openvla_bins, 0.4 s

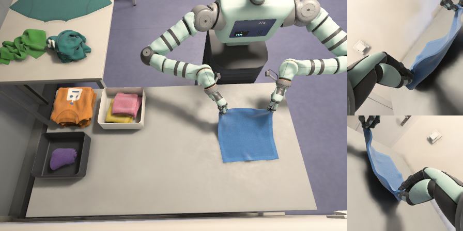R 232 -23 1033, 18 62 76, 52 60 -61, 0, tips 14 37 102, 19 47 105, 4 47 104. L 467 -34 1030, -10 71 69, 33 -63 70, 0, tips 12 -36 104, 19 -39 104, 2 -46 106. Base. Camera 1797, -3 -42 -91

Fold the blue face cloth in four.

132 118 99 121 141 146 0 128 128 128 128 128 128 128 128 128 136 119 100 124 121 115 0 128 128 128 128 128 128 128 128 128 128 128 128
